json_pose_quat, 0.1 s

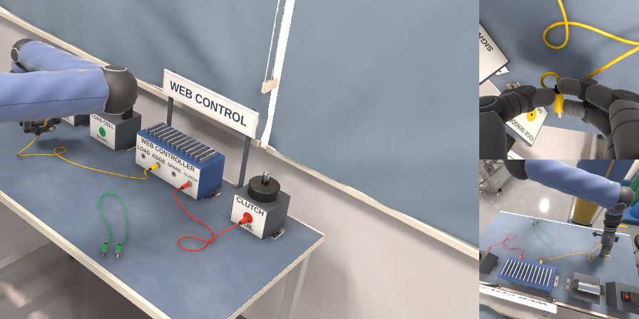R 726 168 895, 43 26 -86, -87 37 -33, 5, tips 0 -16 158, 15 7 161, -15 15 160. Camera -153 -1418 1925, 66 54 -52, 69 -71 13
{"arm": {"position": [0.726, 0.168, 0.895], "rotation": [0.261, -0.559, 0.787, -0.022], "gripper": 0.005, "thumb": [0.000, -0.016, 0.158], "index": [0.015, 0.007, 0.161], "middle": [-0.015, 0.015, 0.160]}}

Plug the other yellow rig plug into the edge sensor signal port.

{"arm": {"position": [0.742, 0.215, 0.895], "rotation": [0.192, -0.408, 0.892, 0.022], "gripper": 0.000, "thumb": [0.000, -0.002, 0.149], "index": [0.015, -0.006, 0.152], "middle": [-0.015, 0.003, 0.154]}}
